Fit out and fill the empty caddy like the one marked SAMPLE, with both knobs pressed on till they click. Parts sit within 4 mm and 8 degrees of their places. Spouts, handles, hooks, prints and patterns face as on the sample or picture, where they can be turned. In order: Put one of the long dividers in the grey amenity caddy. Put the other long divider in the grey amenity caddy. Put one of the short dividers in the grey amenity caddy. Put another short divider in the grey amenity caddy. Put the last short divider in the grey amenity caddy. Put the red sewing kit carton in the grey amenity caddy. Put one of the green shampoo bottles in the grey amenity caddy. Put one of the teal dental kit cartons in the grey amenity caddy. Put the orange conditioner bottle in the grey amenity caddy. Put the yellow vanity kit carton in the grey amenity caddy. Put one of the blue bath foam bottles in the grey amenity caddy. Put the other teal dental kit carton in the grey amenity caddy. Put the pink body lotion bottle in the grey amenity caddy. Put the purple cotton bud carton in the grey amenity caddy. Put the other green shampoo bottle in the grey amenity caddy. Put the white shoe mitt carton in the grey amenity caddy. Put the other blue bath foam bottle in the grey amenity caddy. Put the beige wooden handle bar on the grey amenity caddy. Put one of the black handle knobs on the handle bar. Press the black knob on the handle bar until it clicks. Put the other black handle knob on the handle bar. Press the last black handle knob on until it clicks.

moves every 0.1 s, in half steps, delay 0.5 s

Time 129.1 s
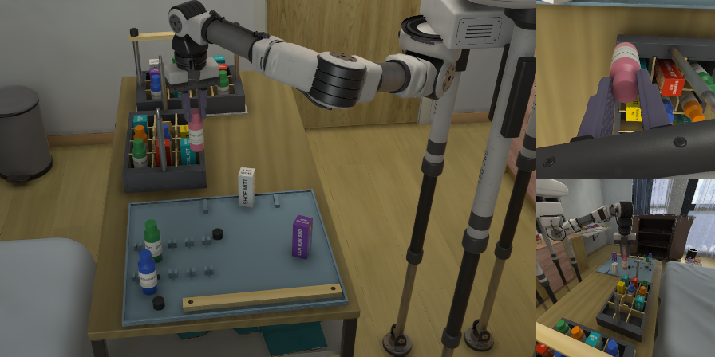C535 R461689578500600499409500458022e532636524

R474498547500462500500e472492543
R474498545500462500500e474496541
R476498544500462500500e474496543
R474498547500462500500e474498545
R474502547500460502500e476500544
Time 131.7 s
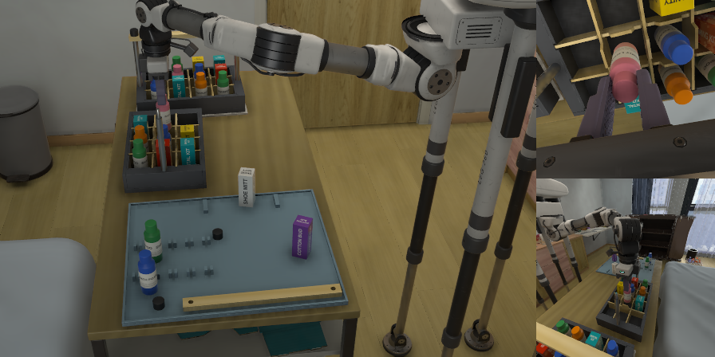C535 R436703620500600500512500401022e506641564

R500508500
hold
hold
hold
hold
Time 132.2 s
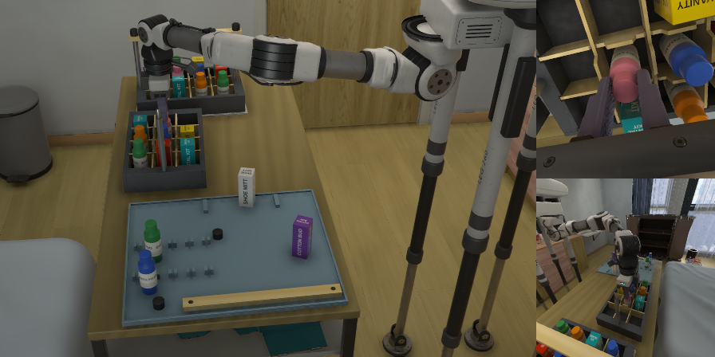C535 R436715620500600500512500401022e505646563

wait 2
R500480502
R502458500
R507442491500502500500
R516442478500504500513e516464476
R536454454500506500500e529458447
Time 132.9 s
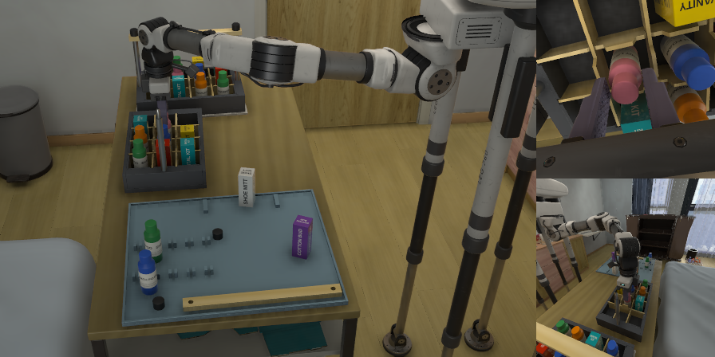C535 R436716620500600500512500401032e505646563

R554466433500508500500
R564478417500510502500e551482401
R566484413500510504500e556498396
R568490413499510506500
R568492413499510508500
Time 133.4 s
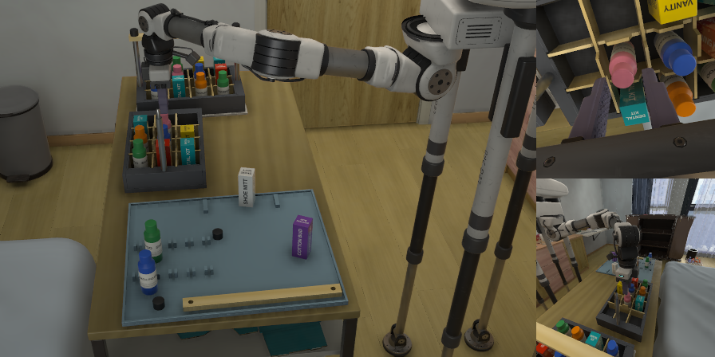C535 R438706618500600500511500401032e507641561

R570492413501510508500e581504404
R568494411501510510500e585522405
R568496411501512510500e592520413
R568496413501512508500e599512424
R568496413501510508500e606506434
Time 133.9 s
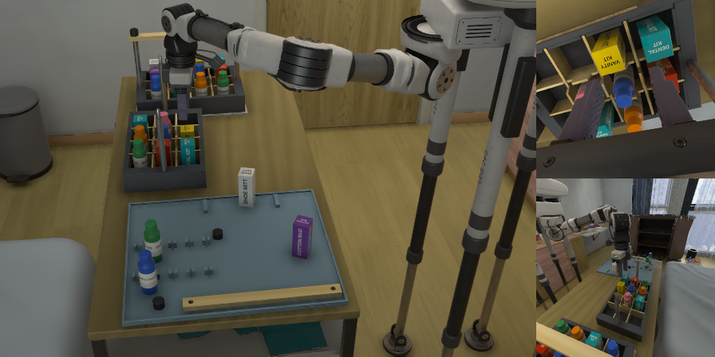C535 R454700599496600500503500400045e521636537

R568498413501510508500e613512439
R566498413501510508500e615516447
R566498413501510508500e620522454
R568498413501510508500e625526464
R568500413501510508500e630532471
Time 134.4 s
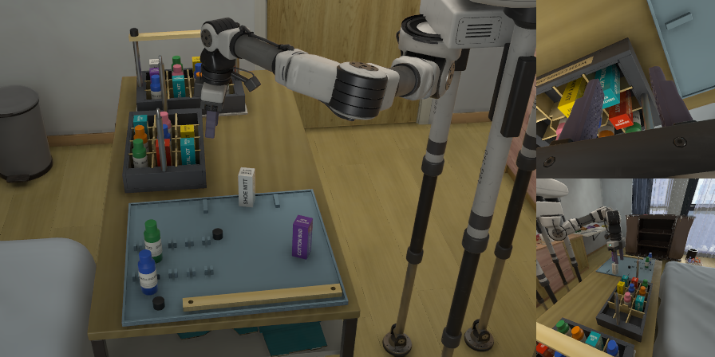C535 R472698576487599501492500400045e545639514

R568502415503510508500e631536481
R568502415503512508500e632540491
R568504415503512508500e627544502
R568508415501510508500e620544513
R566516415500510504500e606542518
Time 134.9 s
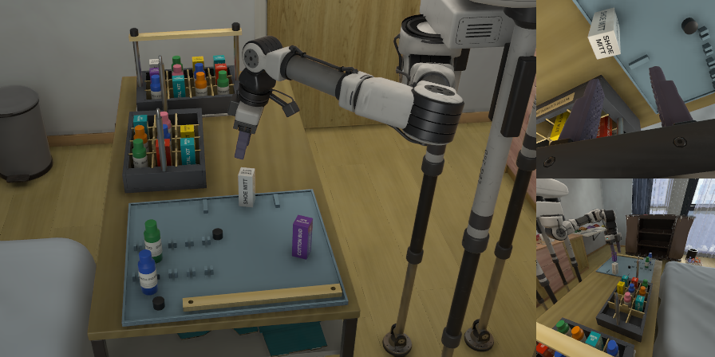C535 R490697554479598503483500401045e576643501

R565526419500510500500e592540521
R550540437500508500500
R534552457
R516550478
R507540491
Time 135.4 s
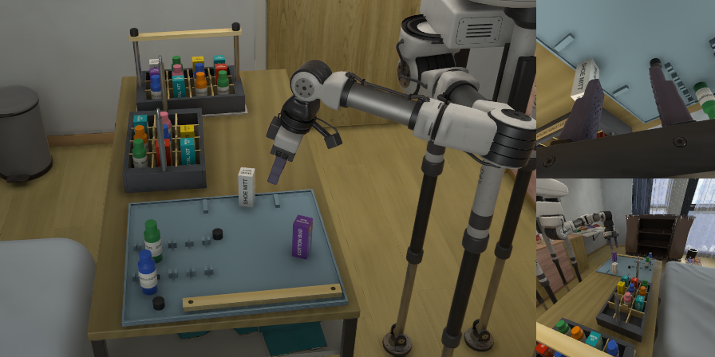C535 R509698532472596508474500404045e610654500

R502524500
hold
hold
R498498500500502500500
hold
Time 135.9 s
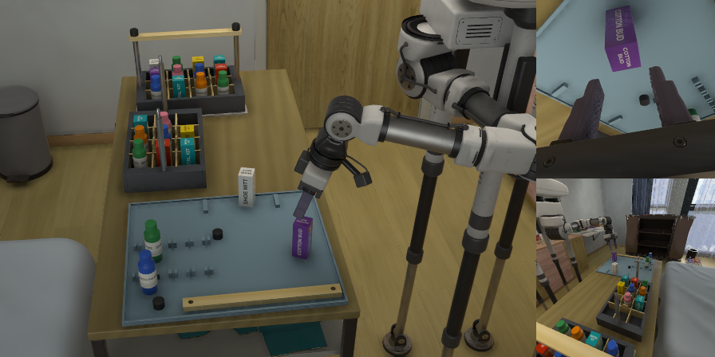C535 R520709518472595510468500405045e626665505

hold
R500512500
R498524500500502498500
R498534500e496508498
R498536500
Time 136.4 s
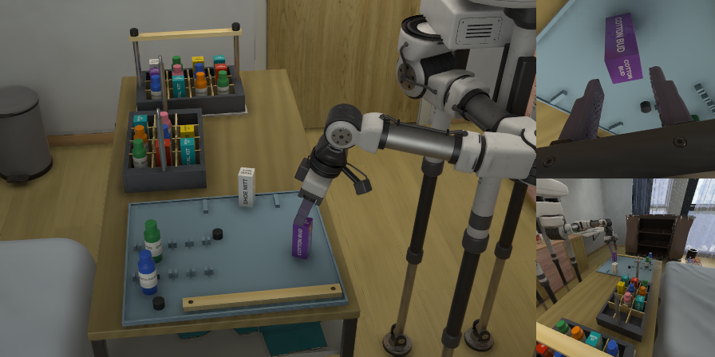C535 R520712518472596510468500405045e626667505

R500530498
R500520500
R500512500
hold
hold
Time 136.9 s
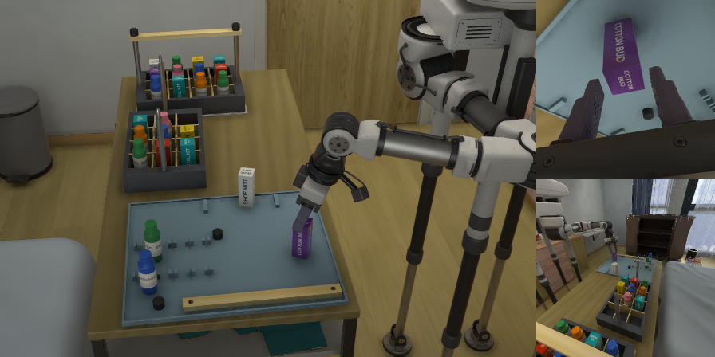C535 R520717518473596510467500406045e625668505

R500500500500500500487
hold
hold
hold
R500496500
R500480500
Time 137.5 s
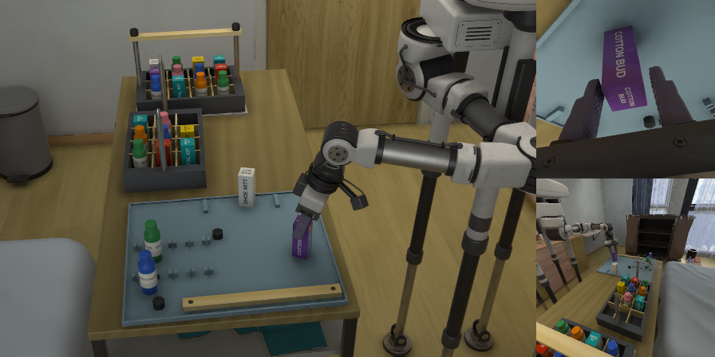C535 R520721518473596510467500406045e625671505

R498460502
R491442513500504500500
R482432526500508500500e473462489
R467434549500514500500
R453442571500518500500e430458479
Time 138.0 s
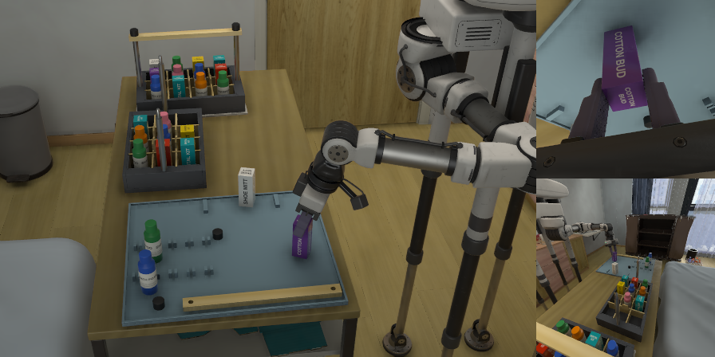C535 R520720518473596510467500406033e625671505

R444454584500522500500e416466478
R440458586500524500500e402466483
R438464588500524500500e400472485
R438470590500524502500e393474494
R438476590500524502500e394476500
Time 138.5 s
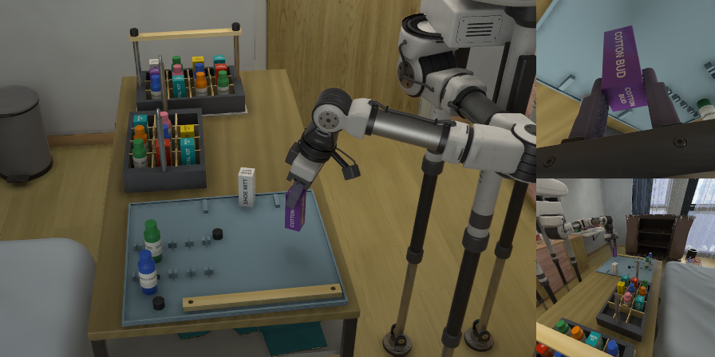C535 R515705526474596512460500408033e620663503

R439480592502524500500e390480506
R437484592502524500500e387482515
R437488592500524502500e389488521
R438492590500524502500e392490528
R438492590500524500500e391490537
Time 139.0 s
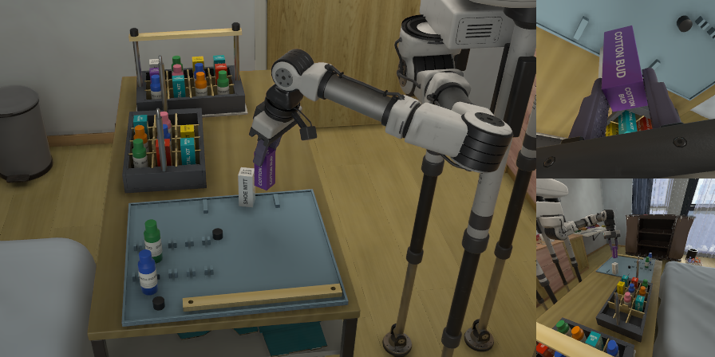C535 R499695548477596516442500419033e594654498

R436494590500524500500e392492545
R437496592500524502500e398492550
R437496592502524502500e403496556
R436496590502524500500e407496561
R436498590500524500500
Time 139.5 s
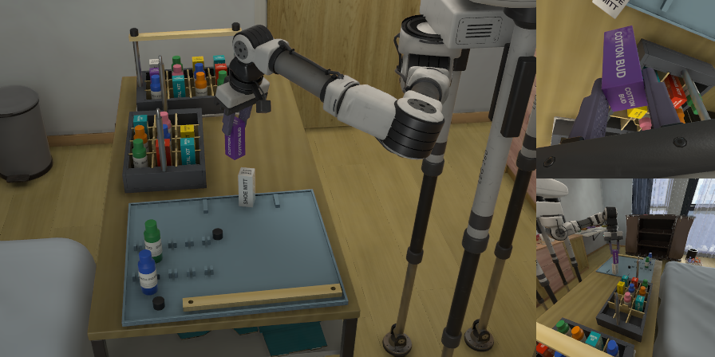C535 R482692572481596521425500433033e565650502

R436498590500524502500
R436498590500524502500
R436500590500524502500e426504583
R436504590500524502500e430500591
R436506590500524502500e437504594
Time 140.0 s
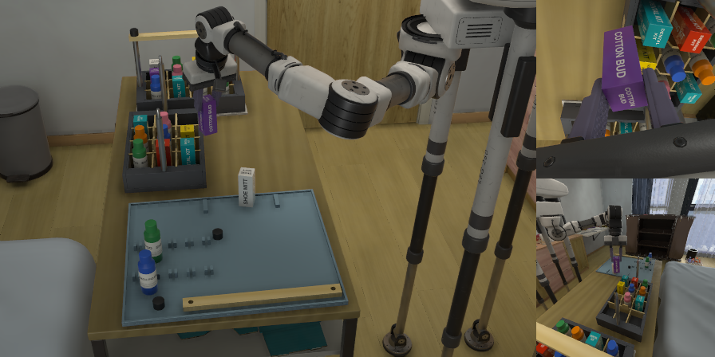C535 R465691595487596526413501451033e538648516

R438514588500522500500e443512598
R440526582500522500500e449518599
R450540565500518502500e462522582
R462548546500512502500
R478546524500506502500
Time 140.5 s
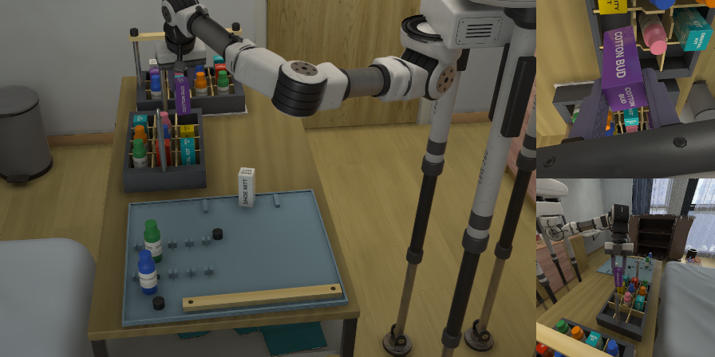C535 R448691619492596528404500472033e517649537

R491538509
R498522500
R500510498
R500500498500500500500
hold
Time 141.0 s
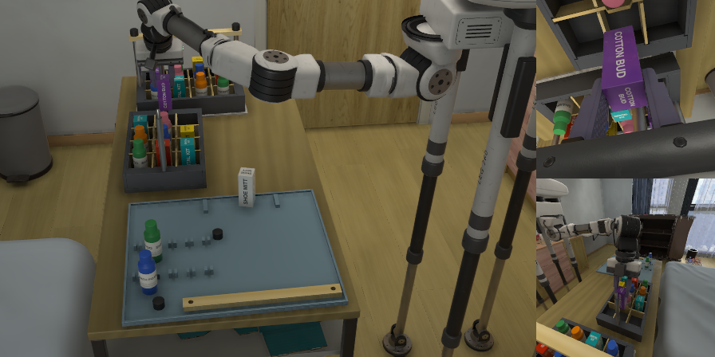C535 R435700636497596529401500487033e505654559

hold
R500500500
R500508500
R500522502
R500538502
R500552502e500520498
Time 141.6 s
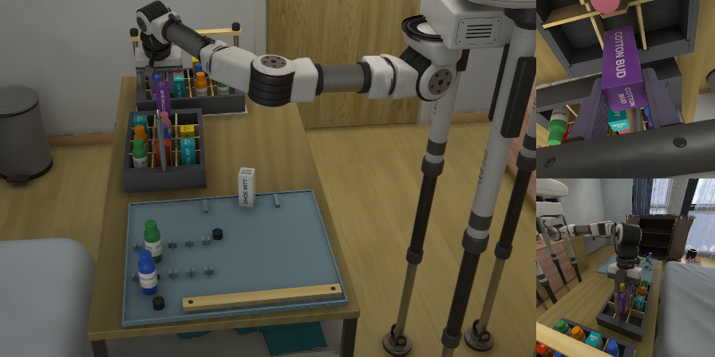C535 R434704636496596529401500488033e504657561

R500554502
R500544500
R500532500
R500524498
R500516500500500498509
hold
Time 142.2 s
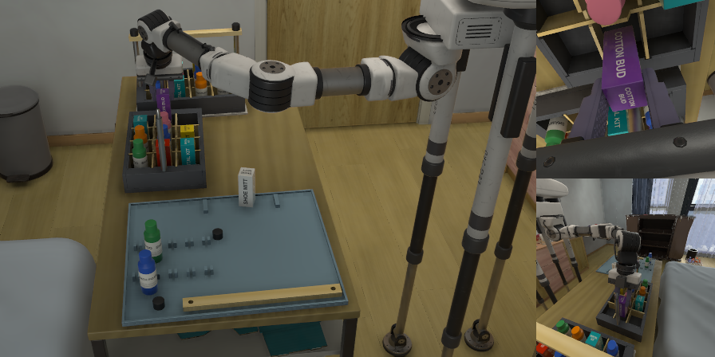C535 R434711636496596529401500488033e504660560

hold
hold
hold
hold
hold
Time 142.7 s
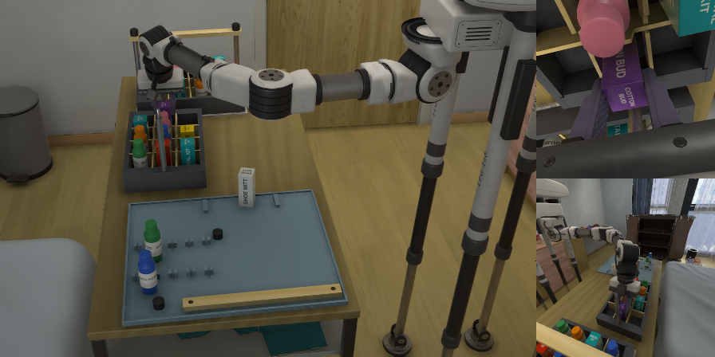C535 R434719636497596529401500488033e504665560

hold
R500480500
R500458498
R501436492
R502426480500500500495e507462487
R506424455500502500500e515460468
R509428431e523464450
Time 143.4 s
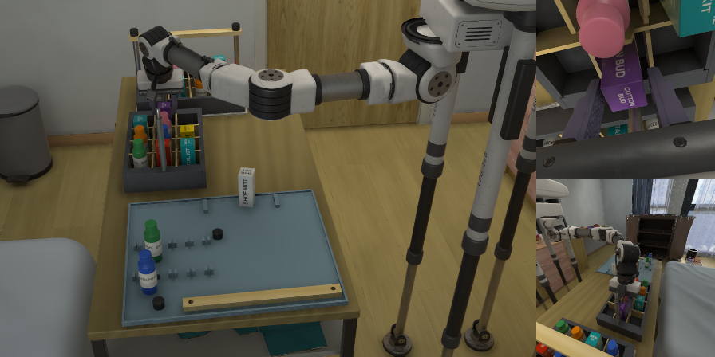C535 R434719636497596529401501488042e504665561

R512438410500502500500e527468441
R511444405496502498500
R511450403494502499500
R511452401492502499500
R510456397490502499500e530470457
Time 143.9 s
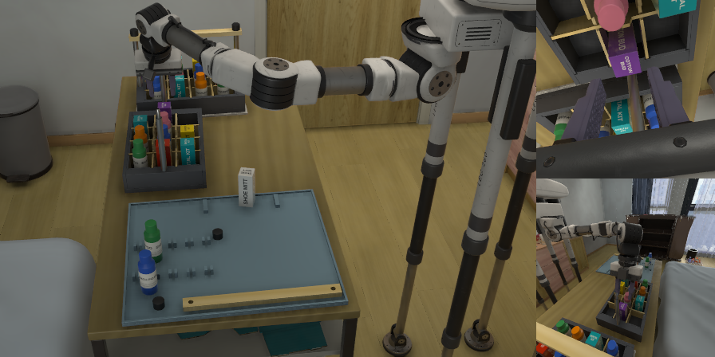C535 R435702630497596529401500489042e505657558

R510460395488504499500e530468461
R508466395488504499500e533472463
R508474393490502499500e529480465
R507484389490502499500e529484465
R505494387488502499500e531492465
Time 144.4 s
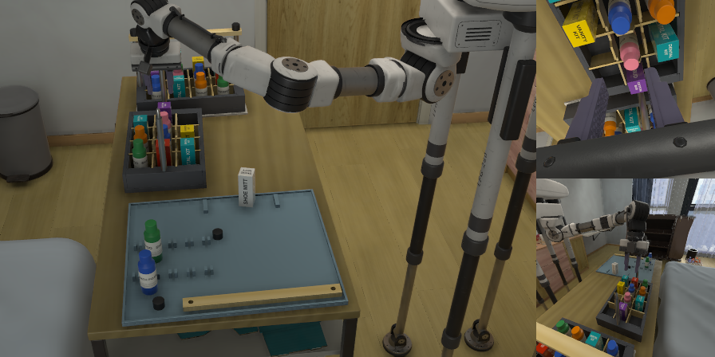C535 R438688605498597524400500490037e513650544

R505506387488502499500e527498467
R503514389490504499500e525502469
R503522389490504499500e527504469
R501526389488502499500e524506474
R502530393488502501500e522510474
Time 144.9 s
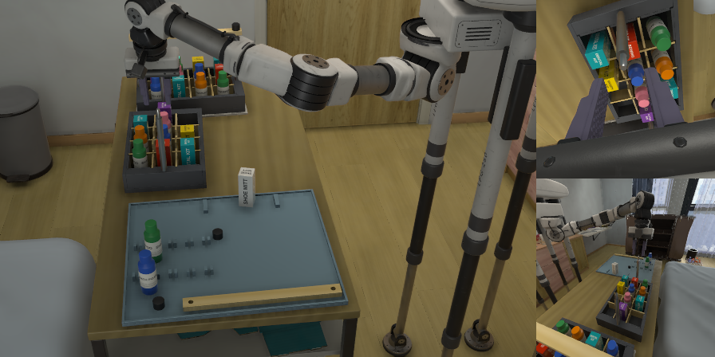C535 R441681577499599515400500493037e521644534

R502532393490502501500e520512476
R502536393492502501500e516512478
R502540395494502499500
R503546401496502500500
R501552409498502500500
